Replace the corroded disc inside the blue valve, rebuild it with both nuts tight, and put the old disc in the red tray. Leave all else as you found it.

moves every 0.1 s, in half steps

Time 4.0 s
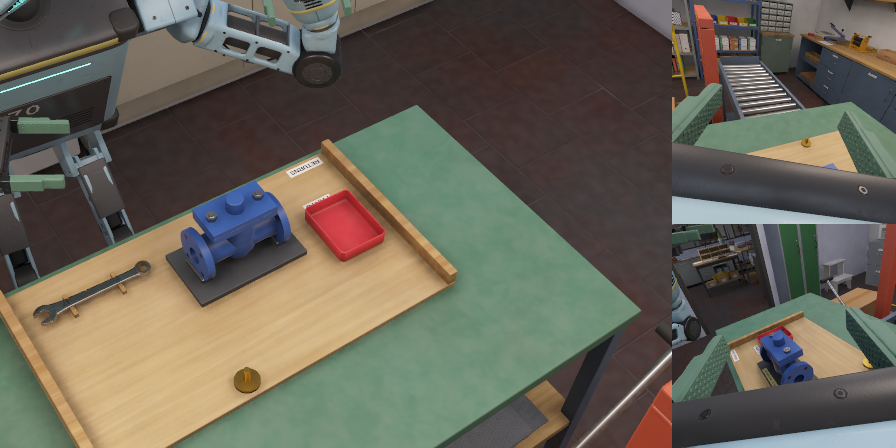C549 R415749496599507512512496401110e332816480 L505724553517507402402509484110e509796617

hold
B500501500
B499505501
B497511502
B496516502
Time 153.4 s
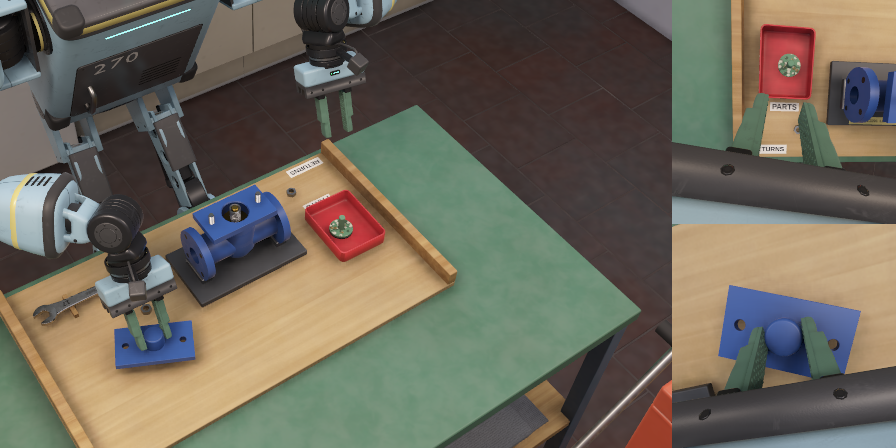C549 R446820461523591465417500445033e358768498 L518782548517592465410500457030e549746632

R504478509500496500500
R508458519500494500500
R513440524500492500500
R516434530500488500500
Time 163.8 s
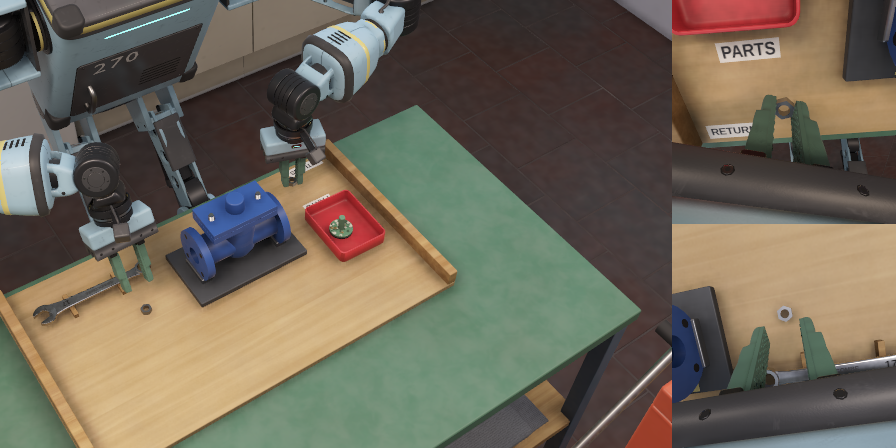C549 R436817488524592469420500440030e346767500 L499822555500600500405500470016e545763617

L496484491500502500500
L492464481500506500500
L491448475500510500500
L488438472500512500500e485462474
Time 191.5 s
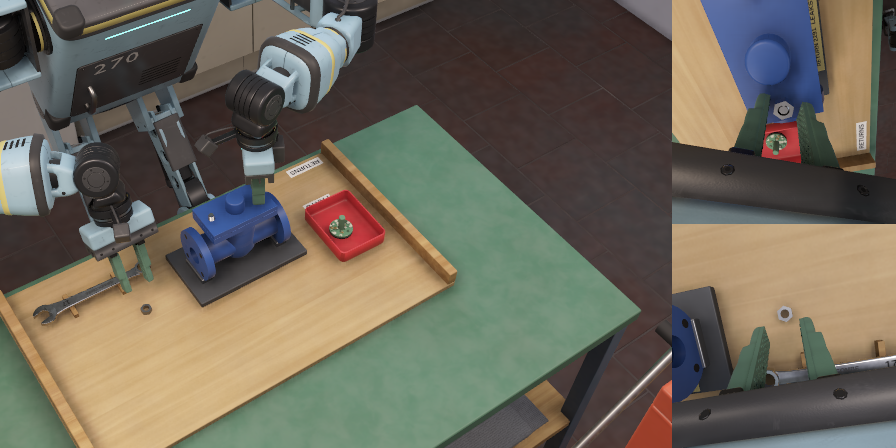C549 R436817488524592469420500440030e346767500 L485795522500600500476500597027e522752588

L500500500500396500500
L500500500500394500500
L500500500498394500500
L500500500498396500500
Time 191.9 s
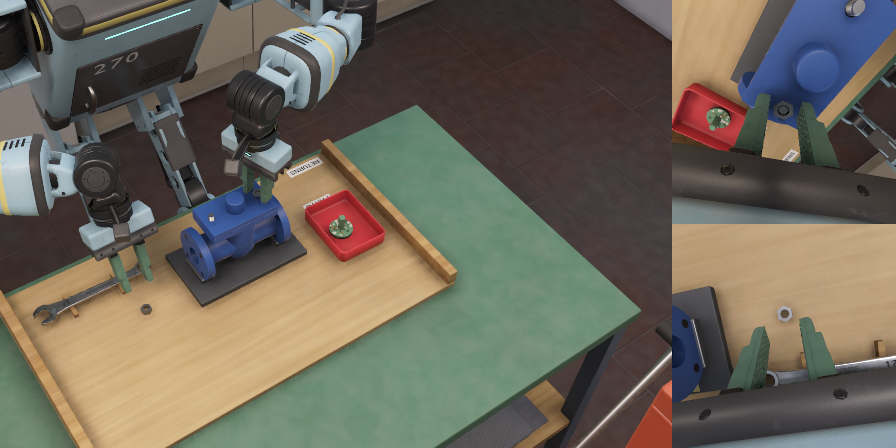C549 R436817488524592469420500440030e346767500 L484795522500600500413500549027e522751589

L500500500500396500500
L500500500500396500500
L500500500500394498500e498484502
L500500500500394498500
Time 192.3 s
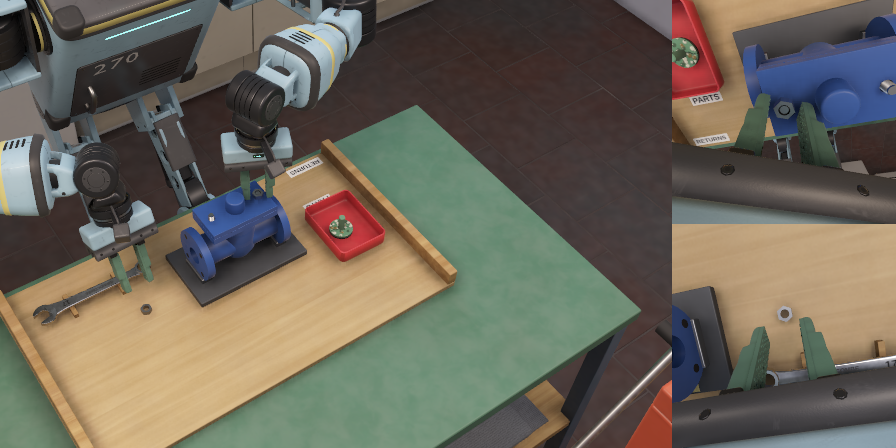C549 R436817488524592469420500440030e346767500 L484795522500600500404500471027e522749589

L500498500498394500500
L500500500498396500500
L500500500500396500500
L500500500500396500500
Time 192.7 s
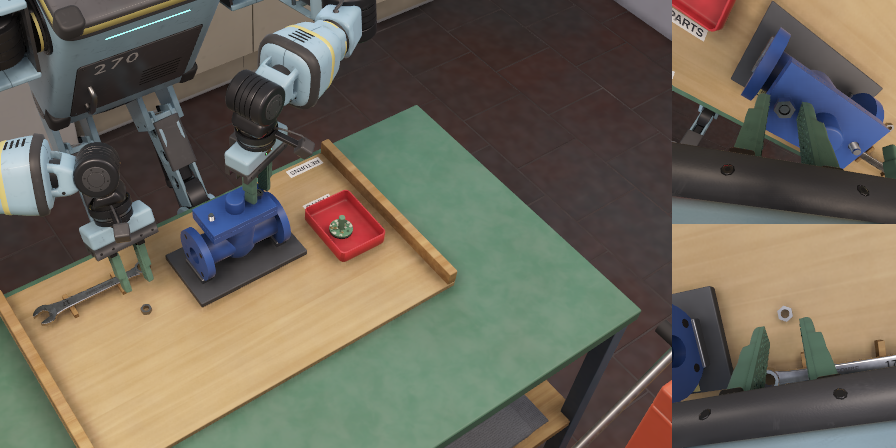C549 R436817488524592469420500440030e346767500 L484795522500600500454500411027e522748589

L500500500500394500500
L500500500500394500500
L500500500500418500500
L500500500500462500500
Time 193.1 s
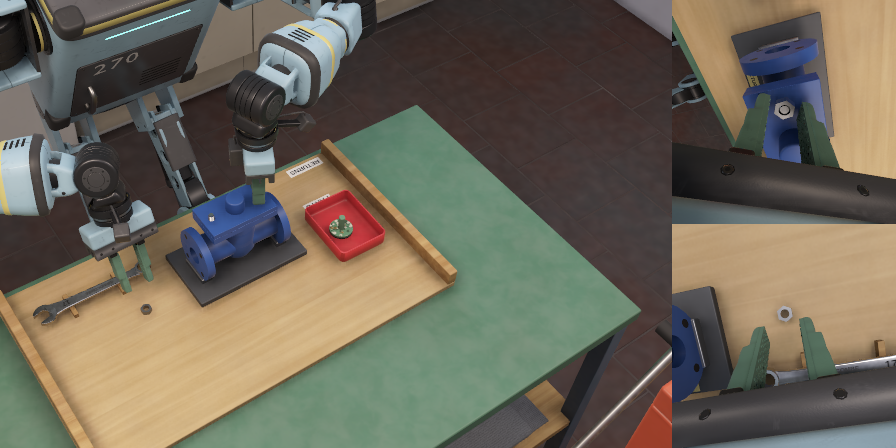C549 R436817488524592469420500440030e346767500 L484795522500600500515500401027e521746589

hold
hold
L500500500500502500473
hold
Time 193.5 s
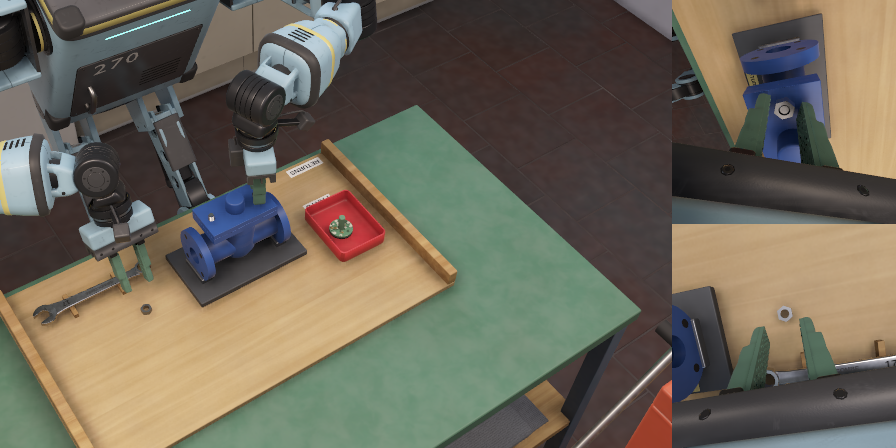C549 R436817488524592469420500440030e346767500 L484795522500600500519500402019e521746589

hold
L500500502
L500500502500506500500
L500500502500546500500
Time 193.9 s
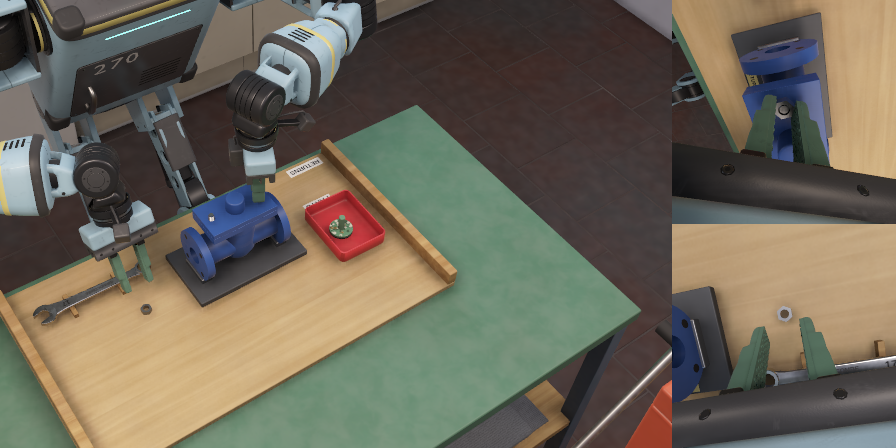C549 R436817488524592469420500440030e346767500 L484795522500600500513500401016e521746589

L500500502500588500500
L500500502500606500500
L500500502502608500500
L500500502502608500500
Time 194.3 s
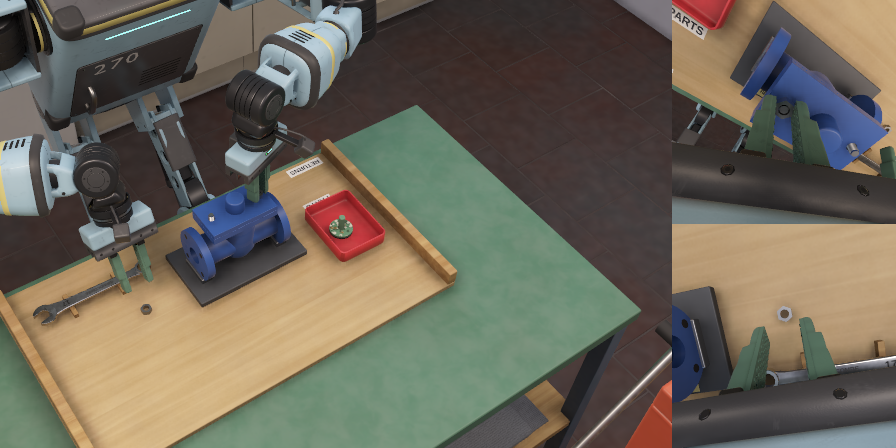C549 R436817488524592469420500440030e346767500 L484795522500600500438500421016e522748589

L500500502500610500500
L500500502500610500500
L500500502502608500500
L500500500502608500500e498500498
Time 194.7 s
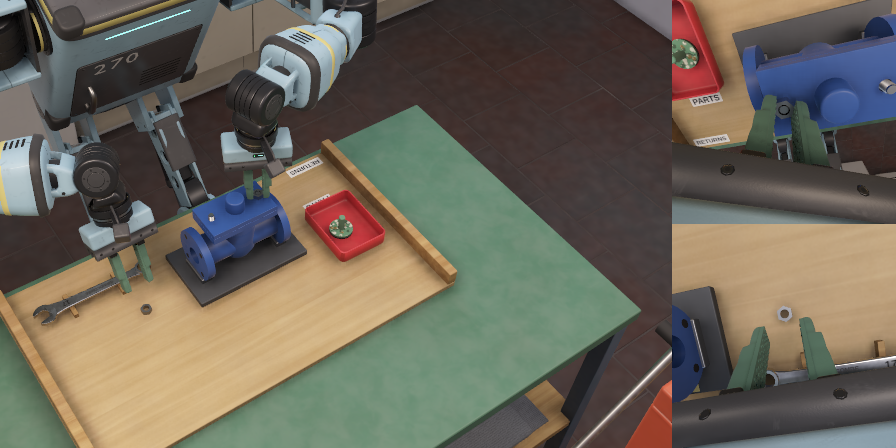C549 R436817488524592469420500440030e346767500 L485795522500600500400500493016e522750589

L500500500502610500500
L500500500502608500500
L500500500502608502500
L500500502500608502500
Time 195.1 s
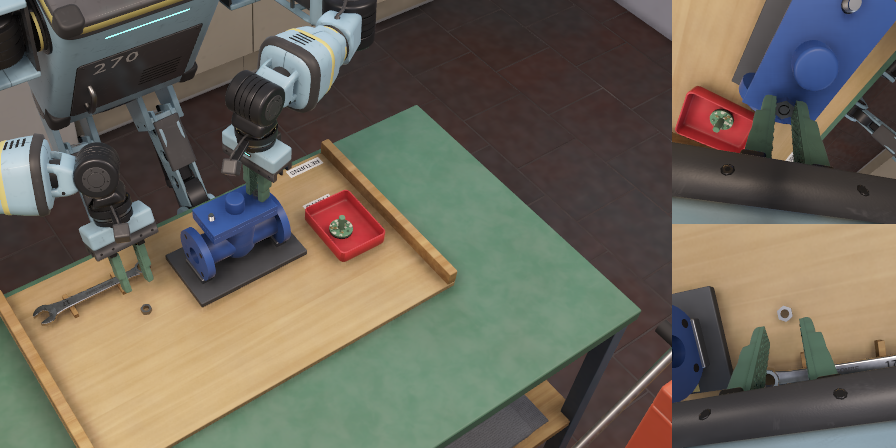C549 R436817488524592469420500440030e346767500 L485795522500600500427500569016e522751589

L500500500500608500500
L500500500502610500500
L500500500502610500500
L500500500502608502500
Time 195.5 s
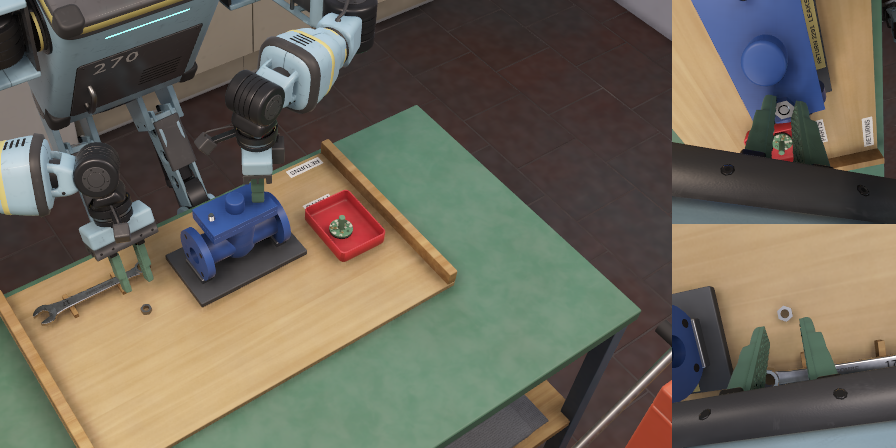C549 R436817488524592469420500440030e346767500 L485795522500600500502500600016e522753588

L500500500502608502500
L500500500500608500500
L500500500500608500500
L500500502502608500500
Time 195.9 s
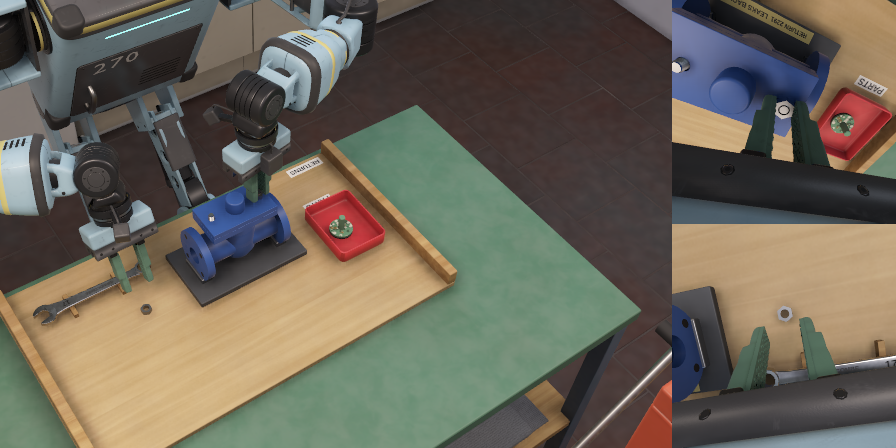C549 R436817488524592469420500440030e346767500 L485795522500600500568500573016e522754588

L500500502502610500500
L500500500502608500500
L500500500502602500500
L500500500502582500500
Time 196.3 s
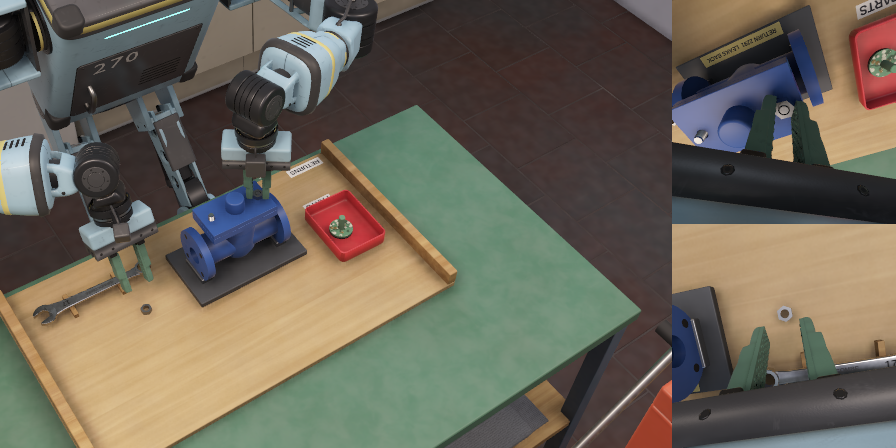C549 R436817488524592469420500440030e346767500 L485795522500600500600500493016e522755588

L500500500500558500500
L500500502500536500500
L500500502500522500511
hold
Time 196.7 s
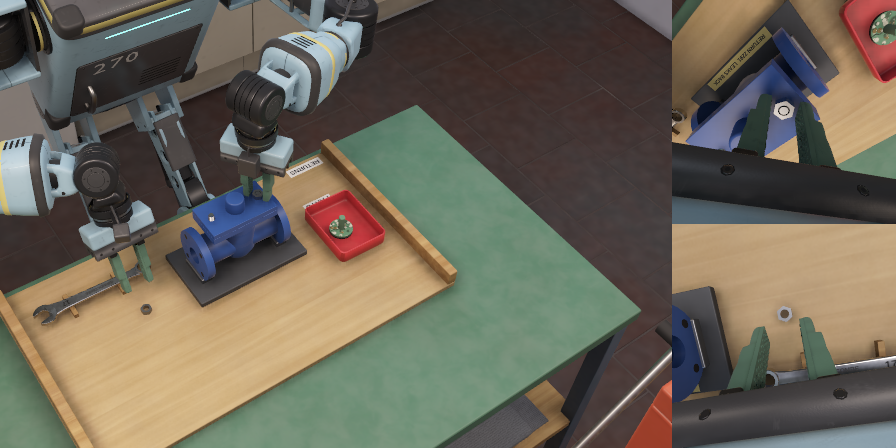C549 R436817488524592469420500440030e346767500 L485795522500600500595500468027e522755588

L500500500
L500500500500500500500
L500500500500494500500
L500500500500456500500
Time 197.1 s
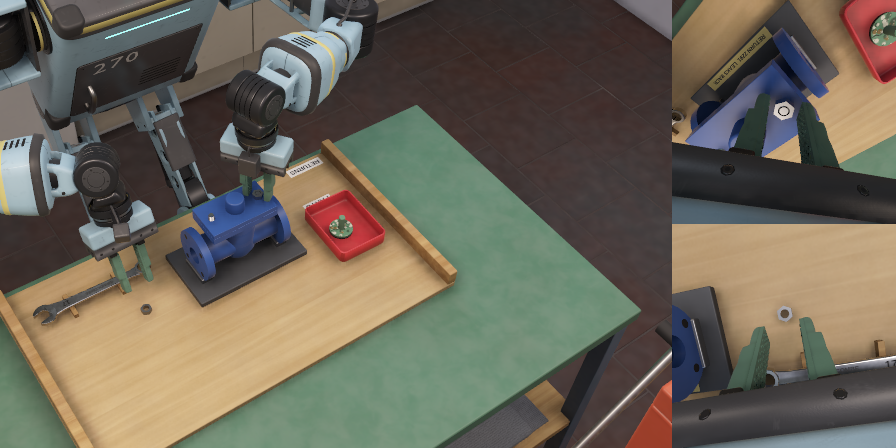C549 R436817488524592469420500440030e346767500 L485795522500600500597500474027e522755588

L500500500500416500500
L500500500500398500500e500490502
L500500500500394500500
L500500500498396500500
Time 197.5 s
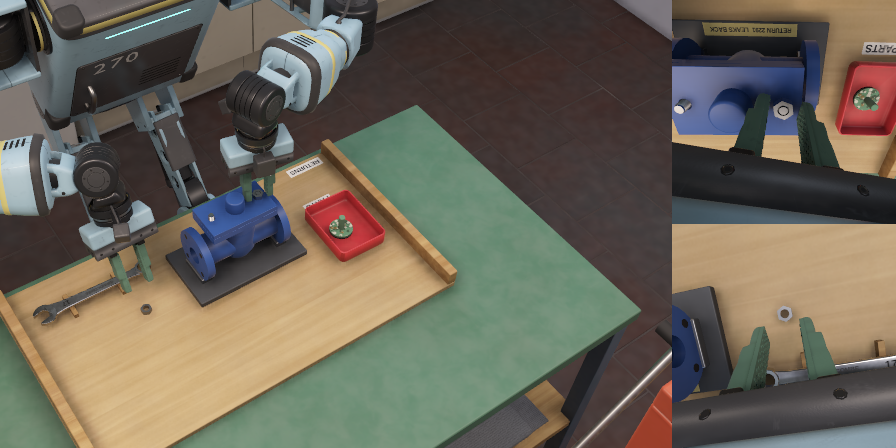C549 R436817488524592469420500440030e346767500 L485795522500600500587500549027e522754588

L500500500498396500500
L500500500500396500500
L500500500500394500500
L500500500500396500500
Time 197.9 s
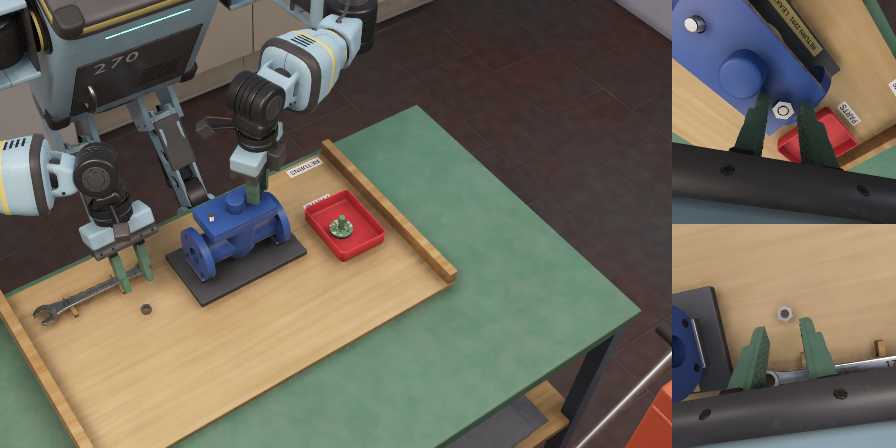C549 R436817488524592469420500440030e346767500 L485796522500600500526500597027e522753588

L500500500500396500500
L500500500500394498500
L500500500500396498500
L500500500498394500500e500490500
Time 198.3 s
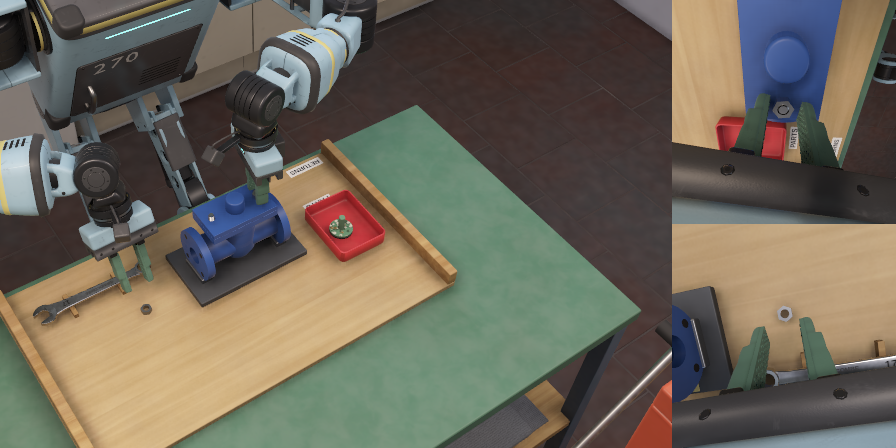C549 R436817488524592469420500440030e346767500 L484795522500600500448500586027e522753588

L500500500498394500500
L500500500500394500500
L500500500500396500500
L500500500498394498500
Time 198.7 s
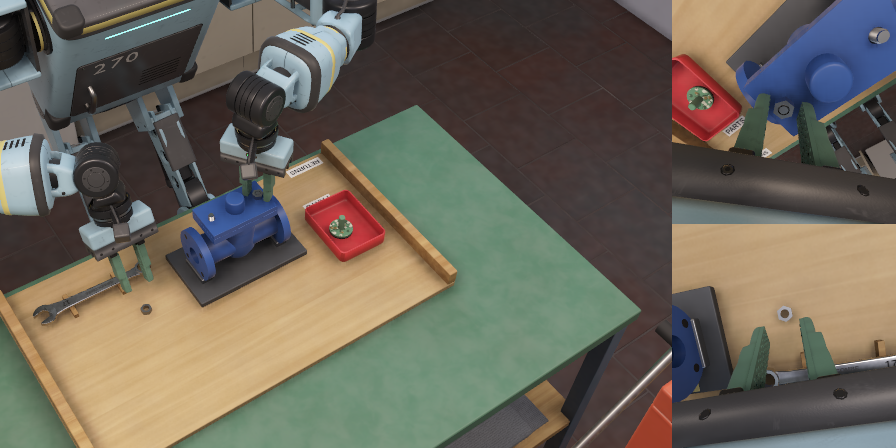C549 R436817488524592469420500440030e346767500 L484795522500600500402500521027e522751589

L500500500498396498500
L500500500500396500500
L500500500500394500500e498490500
L500500500500396500500
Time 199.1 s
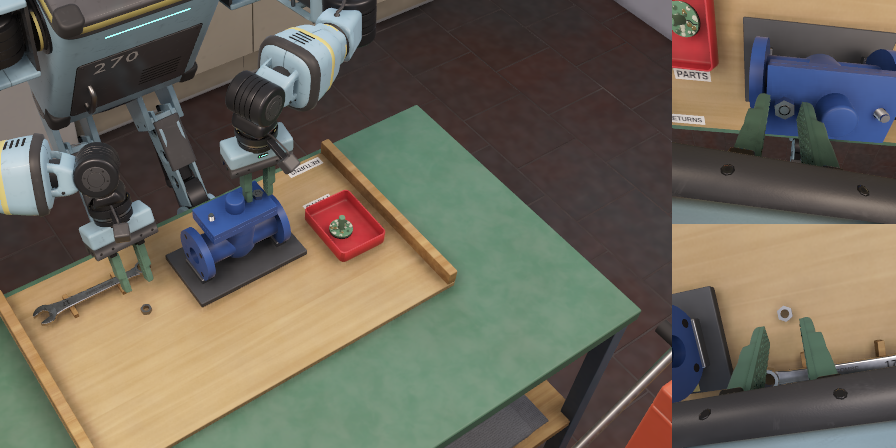C549 R436817488524592469420500440030e346767500 L484795522500600500417500445027e522750589

L500500500500394500500
L500502500500394500500
L500498500498396498500
L500498500498394498500e501484504
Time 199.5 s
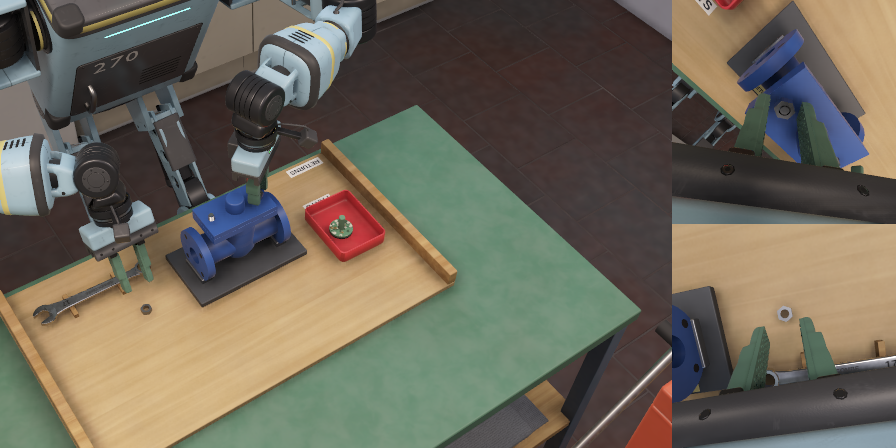C549 R436817488524592469420500440030e346767500 L484795522500600500472500404027e522748589

L500500500500402500500
L500500500500440500500
L500498500500478500500
hold
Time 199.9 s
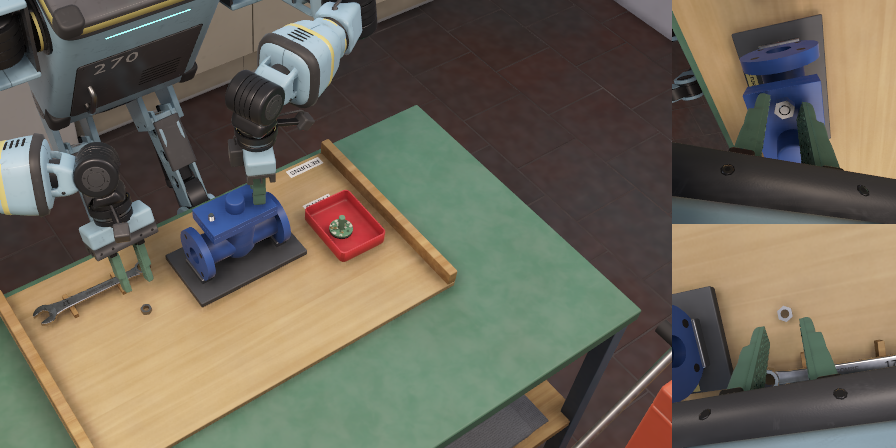C549 R436817488524592469420500440030e346767500 L484795522500600500520500402027e521746589

hold
L500502500500500500473
hold
hold
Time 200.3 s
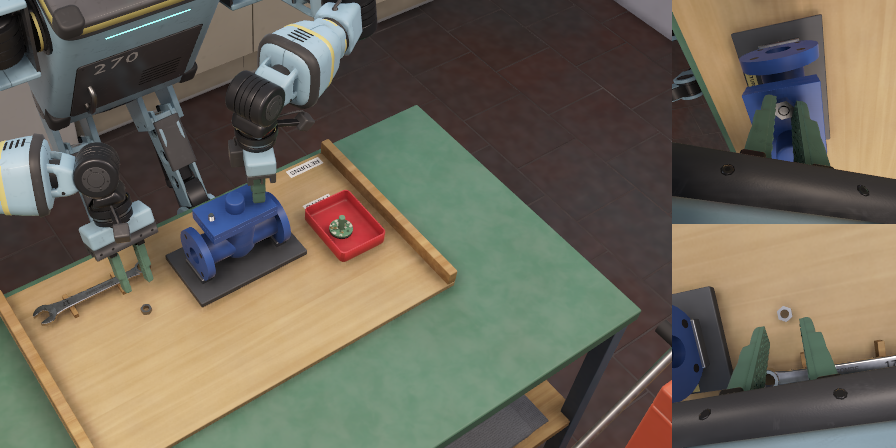C549 R436817488524592469420500440030e346767500 L484795522500600500520500402016e521746589

hold
L500500502500508500500
L500500502500548500500
L500500502502588500500
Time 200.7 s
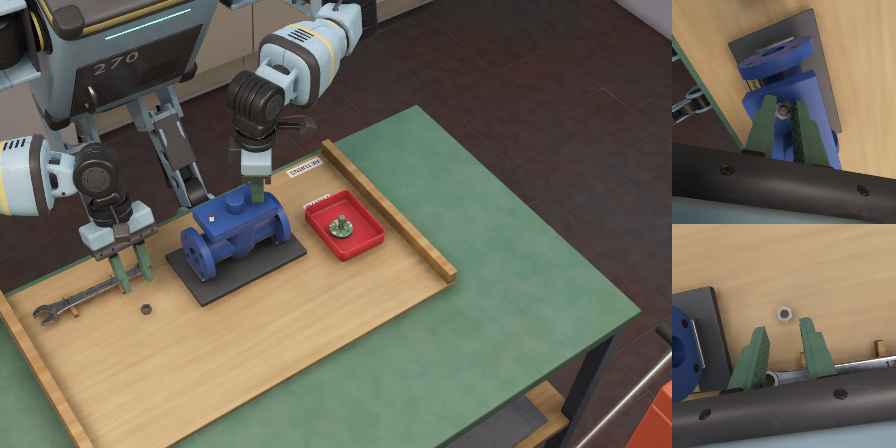C549 R436817488524592469420500440030e346767500 L485795522500600500495500400016e522747589

L500500502502606500500
L500500502502610502500
L500500502502610502500
L500500502502610500500
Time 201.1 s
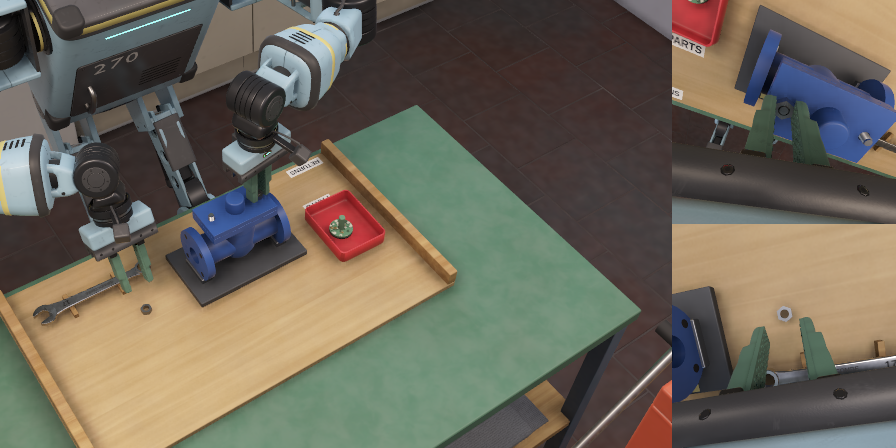C549 R436817488524592469420500440030e346767500 L485795522500600500423500436016e522749589

L500500502500610500500
L500500502500610500500
L500500502502610500500
L500500502502608500500
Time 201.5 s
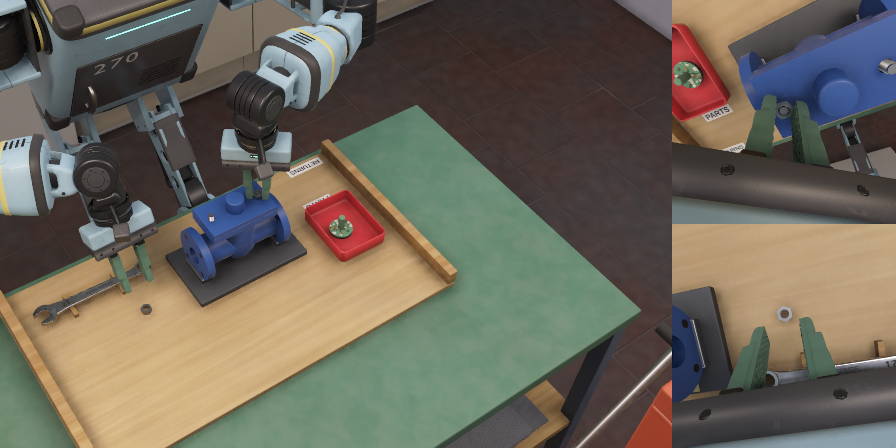C549 R436817488524592469420500440030e346767500 L485796522500600500401500513016e522751589

L500500502502610500500
L500500502502610500500
L500500502502608500500
L500500502502608500500
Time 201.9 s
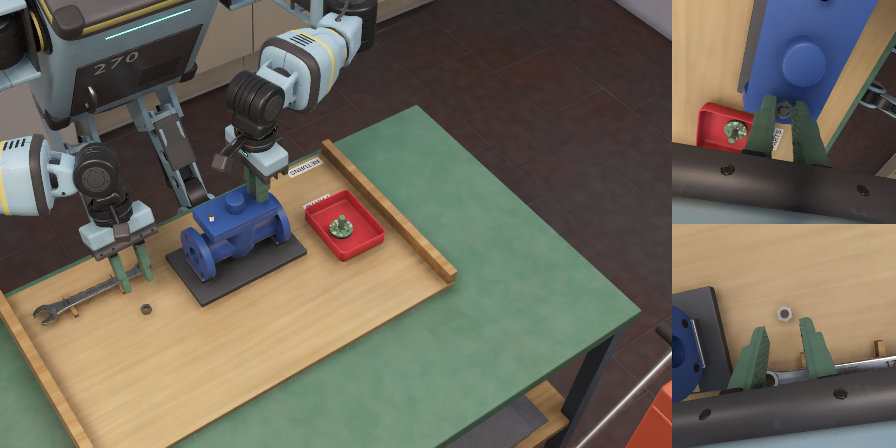C549 R436817488524592469420500440030e346767500 L485796522500600500443500582016e522752589

L500500502502608502500
L500500502502608502500
L500500502502608500500
L500500500502610500500
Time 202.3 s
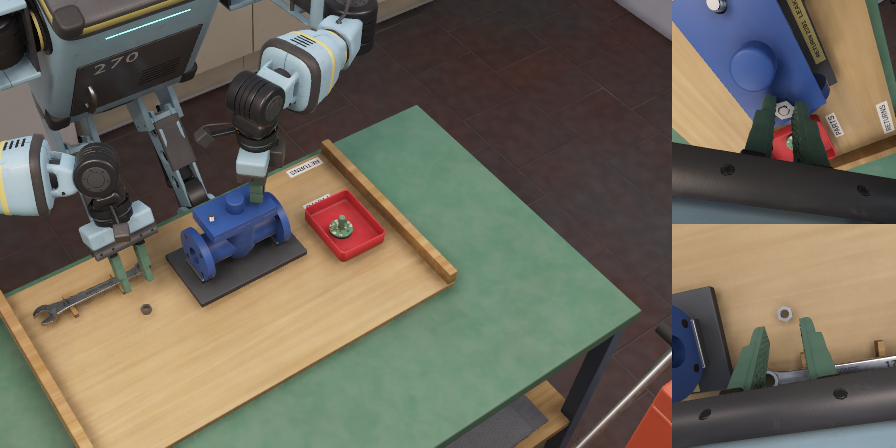C549 R436817488524592469420500440030e346767500 L485796522500600500523500597016e522754588

L500500500502610500500e498496498
L500500500502610500500
L500500500502610500500
L500500500502608500500
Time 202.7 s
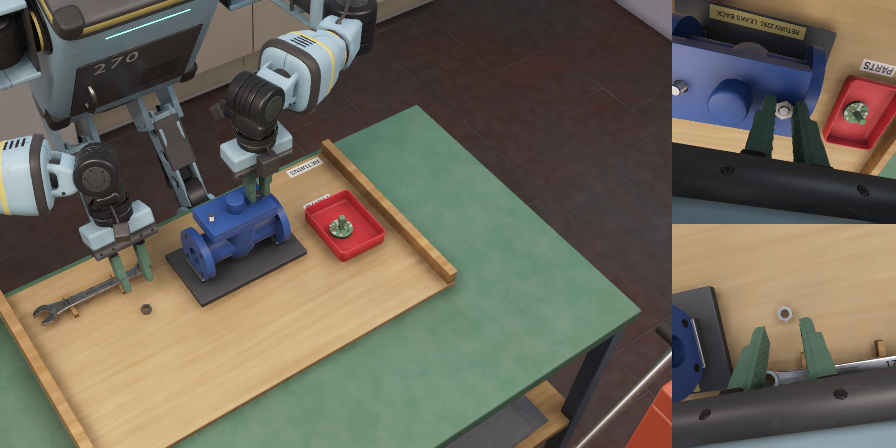C549 R436817488524592469420500440030e346767500 L485796522500600500588500548016e522754588

L500500500500608500500
L500500500500604500500
L500500500502584500500
L500500500502556500500
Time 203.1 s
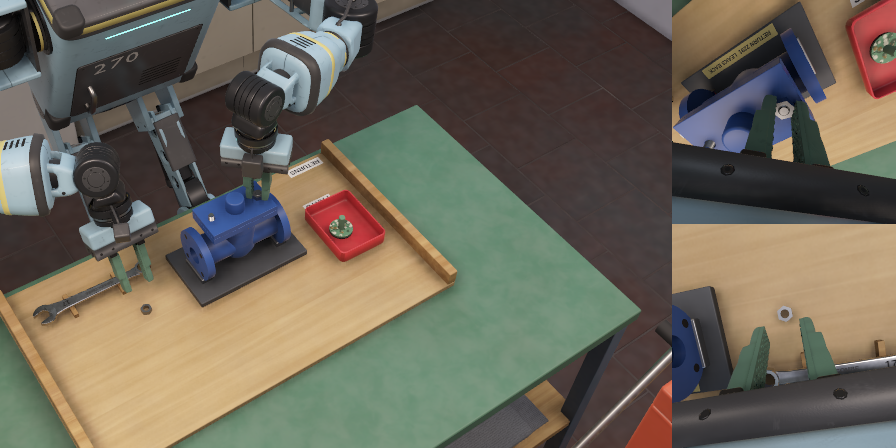C549 R436817488524592469420500440030e346767500 L485796522500600500598500482016e522755588

L500500500500534500500
L500500500500522500511
L500500500500512500500
hold
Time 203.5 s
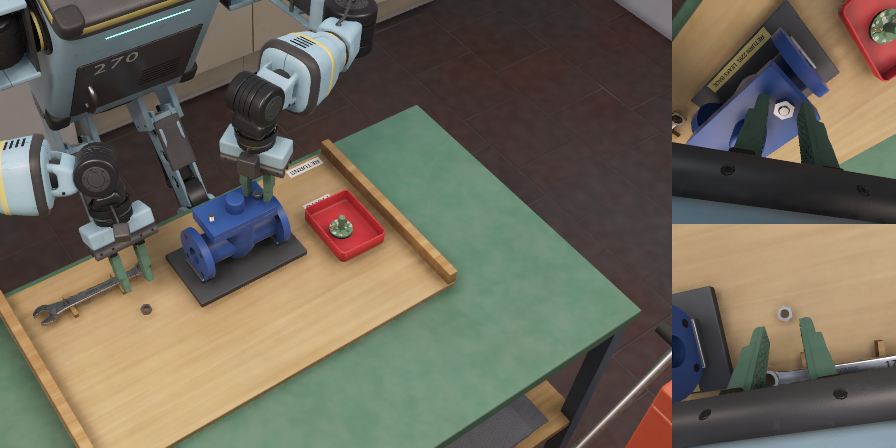C549 R436817488524592469420500440030e346767500 L485796522500600500595500467027e522755588

hold
L500500500500492500500
L500500500500454500500
L500500500500414500500
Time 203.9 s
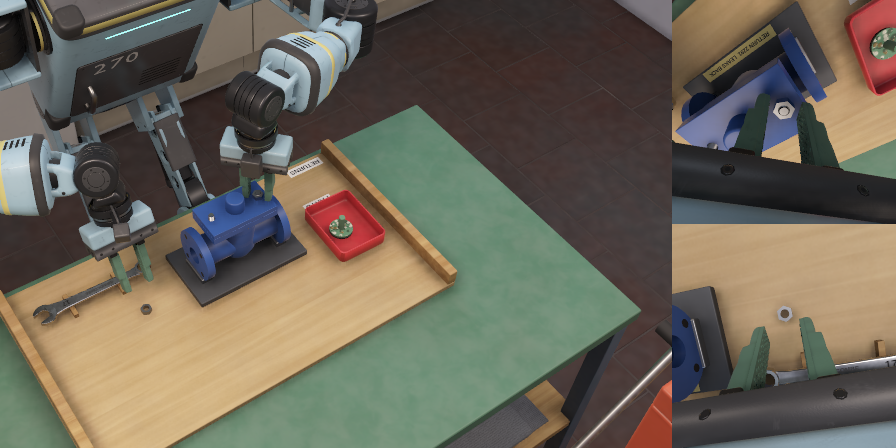C549 R436817488524592469420500440030e346767500 L485796522500600500600500491027e522755588

L500500500498398500500
L500500500498396500500
L500500500500396500500
L500500500500396500500
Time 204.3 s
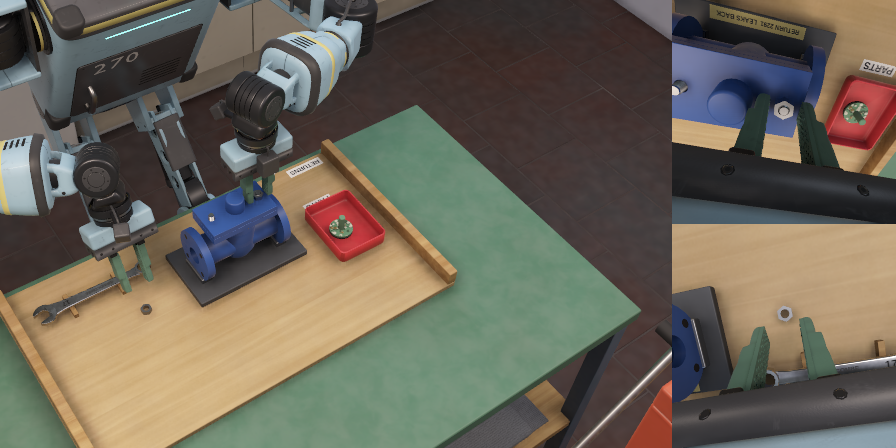C549 R436817488524592469420500440030e346767500 L485796522500600500576500565027e522755588

L500500500500396500500e500490502
L500500500498394500500
L500498500498396500500
L500500500500394500500
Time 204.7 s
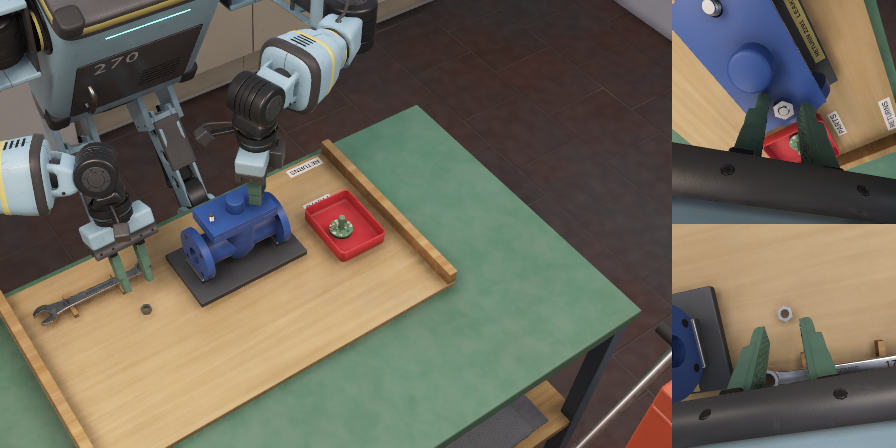C549 R436817488524592469420500440030e346767500 L484796522500600500506500600027e522753588

L500500500500394500500
L500500500500396498500
L500500502500396498500
L500500500498394500500
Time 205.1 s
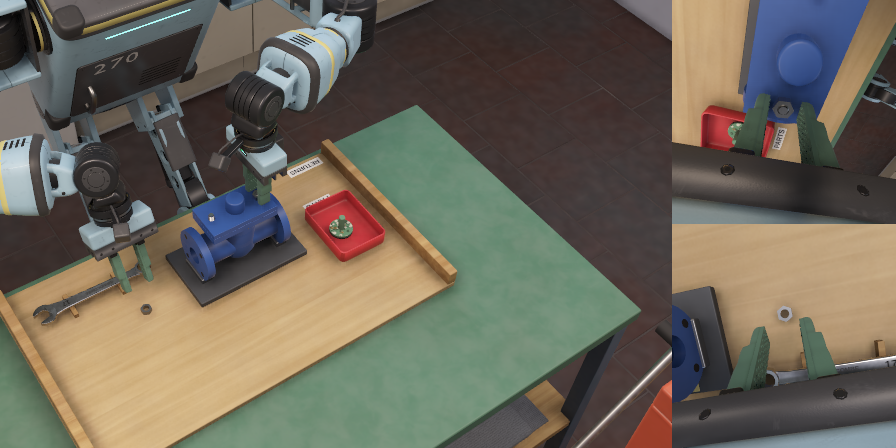C549 R436817488524592469420500440030e346767500 L484796522500600500432500573027e522752588

L500500500498394500500
L500500500500396500500e501490504
L500500500500394500500
L500500500500396498500
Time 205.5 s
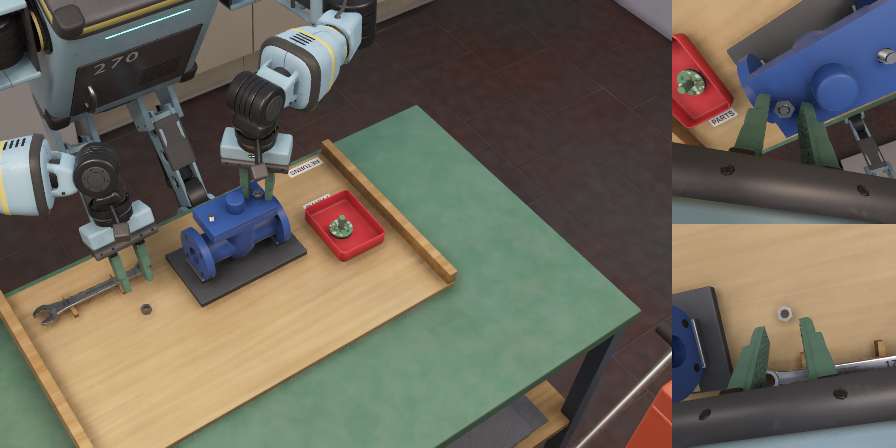C549 R436817488524592469420500440030e346767500 L485796522500600500400500502027e522751589

L500500500500394500500
L500500500498394500500
L500500500498396498500
L500500500500394500500
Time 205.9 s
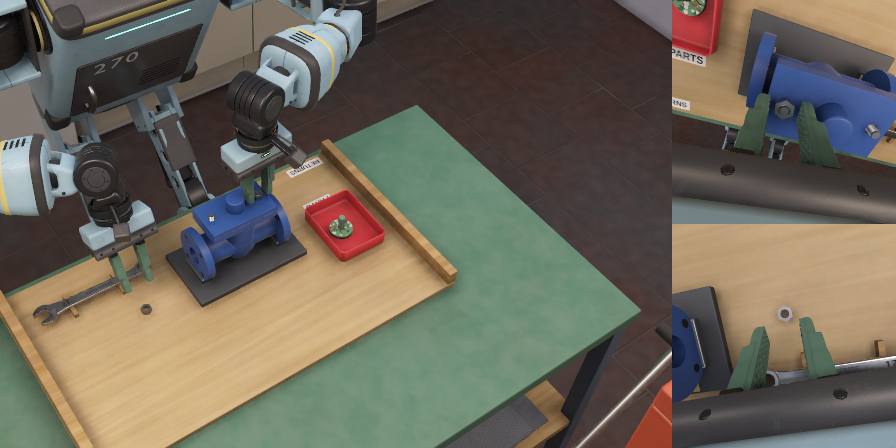C549 R436817488524592469420500440030e346767500 L485796522500600500423500436027e522750589

L500500500500394500500e498484502
L502500500500396500500
L500500500500396500500
L500500500500402498500
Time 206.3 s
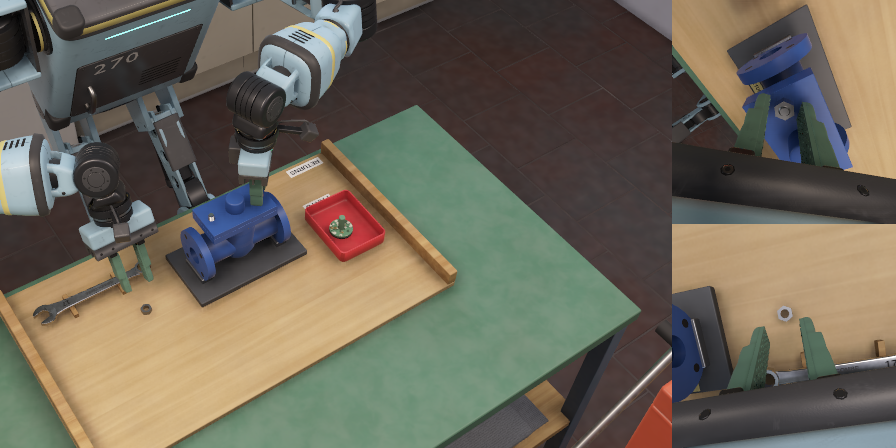C549 R436817488524592469420500440030e346767500 L485796522500600500502500400027e522747589

L500500500500440498500
L500500500500480500500
hold
hold
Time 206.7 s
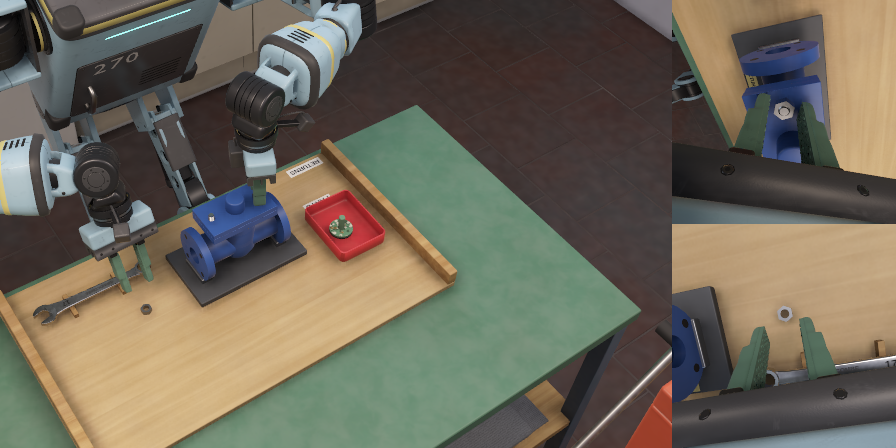C549 R436817488524592469420500440030e346767500 L485796522500600500519500402027e521746589

L500500500500500500473
hold
hold
hold
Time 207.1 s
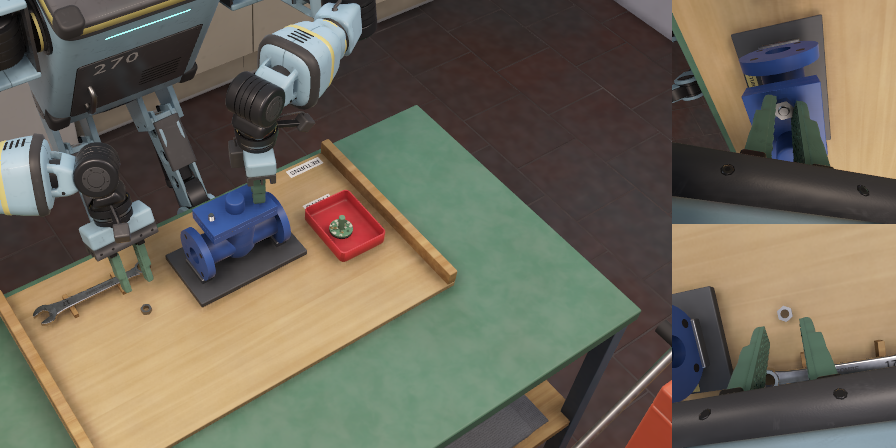C549 R436817488524592469420500440030e346767500 L485796522500600500520500402016e521746589

L500500502500522500500
L500500502500560500500
L500500502500584500500
L498500502500590502500
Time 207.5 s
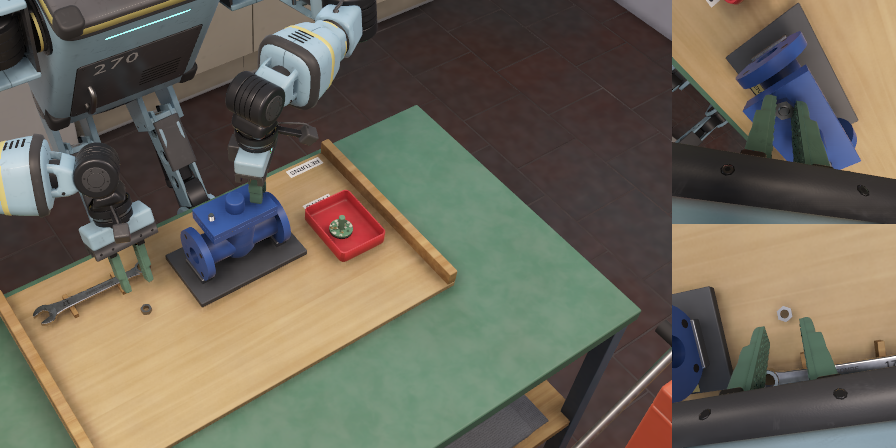C549 R436817488524592469420500440030e346767500 L485796522500600500473500404016e522747589

L498500502502594502500
L498500502502594500500
L500500502502592500500
L500500502502592500500
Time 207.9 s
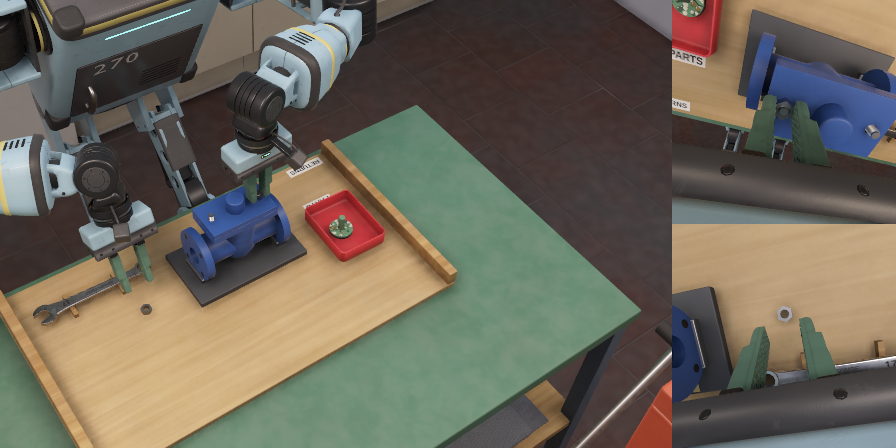C549 R436817488524592469420500440030e346767500 L485796522500600500417500444016e522749589

L500500502502582500500
L500500502500562500500
L500500502500538500500
hold
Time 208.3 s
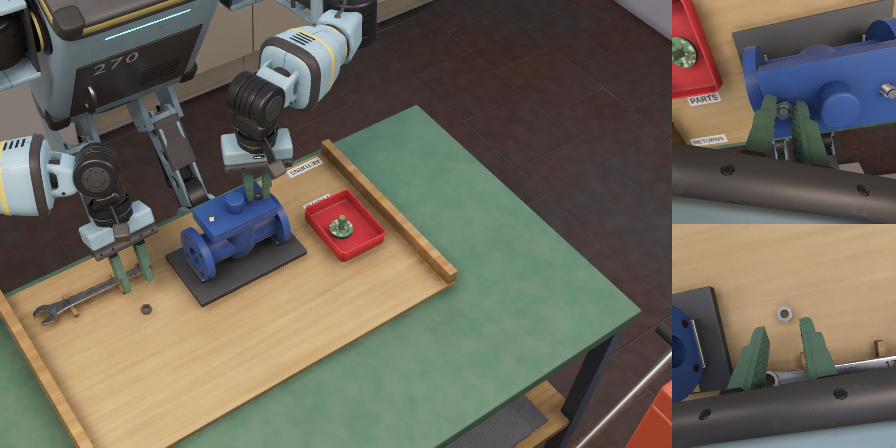C549 R436817488524592469420500440030e346767500 L485796522500600499402500481016e522751589

hold
L500500502502500500500
hold
hold
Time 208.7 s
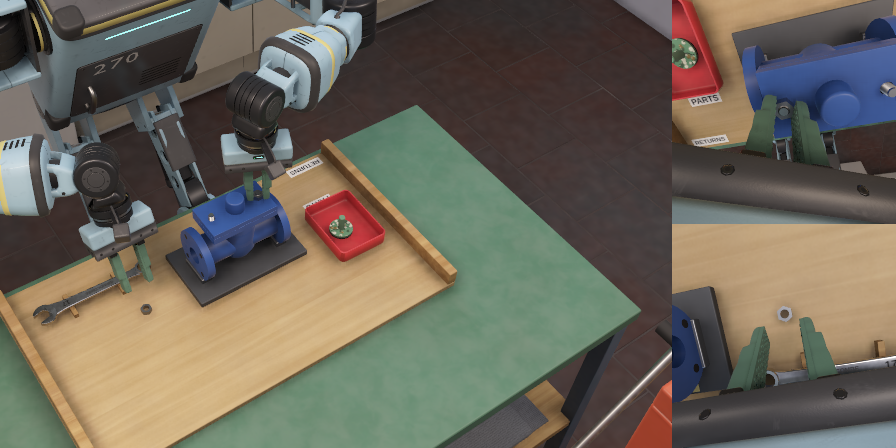C549 R436817488524592469420500440030e346767500 L485796522500600500402500481016e522751589

L500500502500506500500
L500500502500512500500
L500500502500512500500
L500500502500512500500
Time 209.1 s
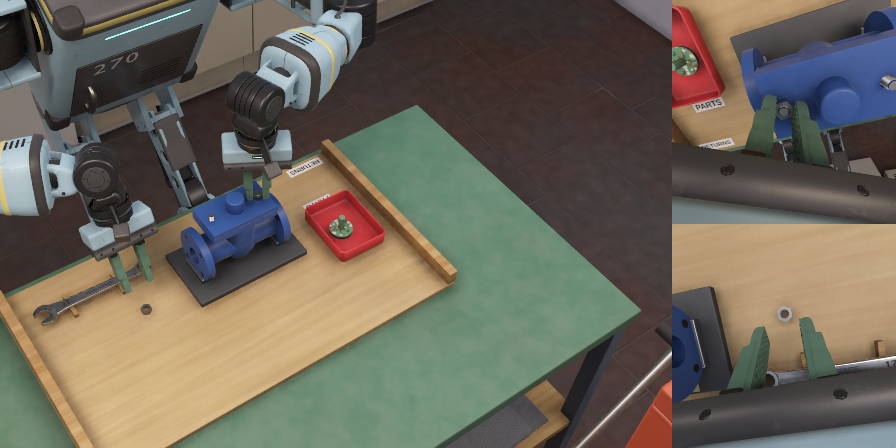C549 R436817488524592469420500440030e346767500 L485796522500600500401500488016e522751589

L500500502502514500500
L500500502502514500500
L500500502500514500500
L500500502500512500500
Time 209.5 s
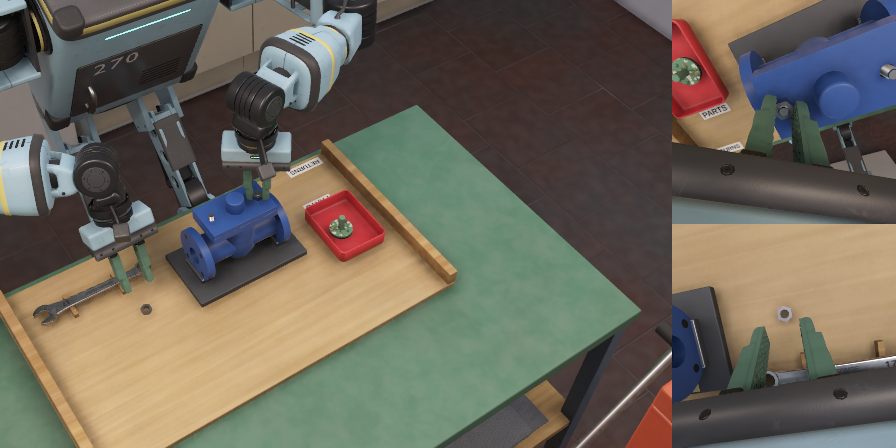C549 R436817488524592469420500440030e346767500 L485796522500600500400500500016e522751589

L500500502500510500500
L500500500500498500500
hold
hold
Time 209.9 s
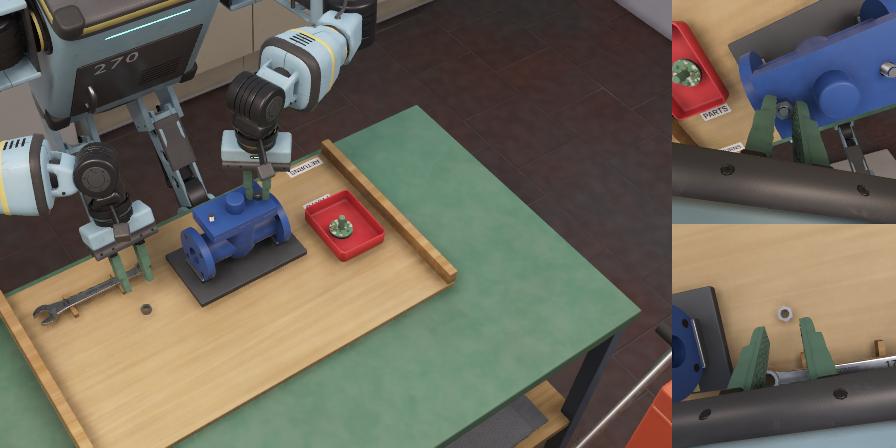C549 R436817488524592469420500440030e346767500 L485796522500600500400500500016e522751589

hold
hold
R502508498507500505500 L500500500500498500511
R503516495514500512500 L500498500
R507522493519500517500 L500488500
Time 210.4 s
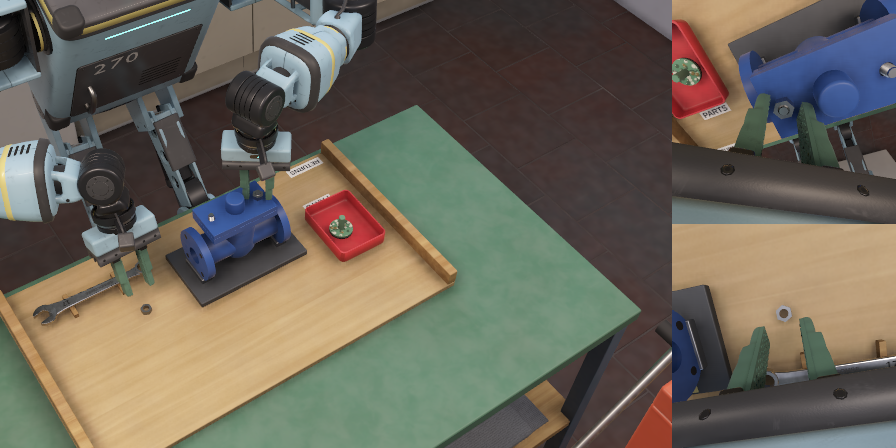C549 R436820487519595476420500440030e348767500 L484795522500600500400500499027e522751589

R506528491524500520500 L502478502
R506530491526500519500 L509472506498496498500
R507530493524500520500 L519468515498494498500
R505528495519500517500 L533464524496490499500
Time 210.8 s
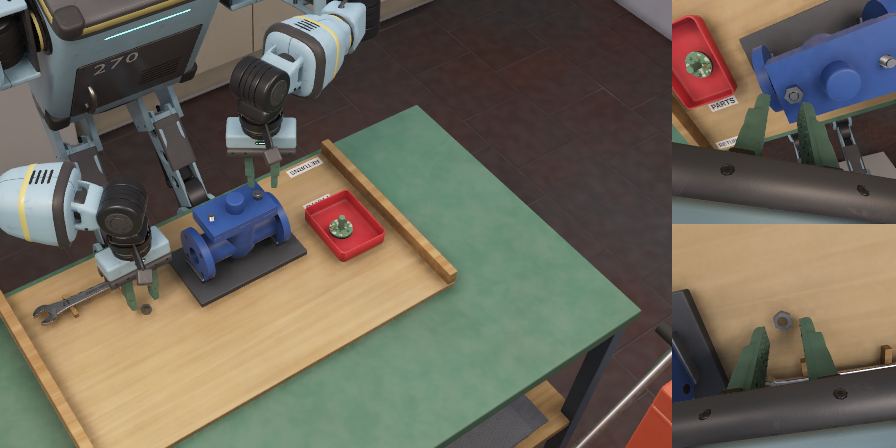C549 R438826485504600495420500440030e358769498 L487789524501600498400501496027e523748591

R504528497514500512500 L547464534493484497540
R502524498 L559468544491478496540
R502518498502500502500 L569472552489476494540
L578480558489474494539
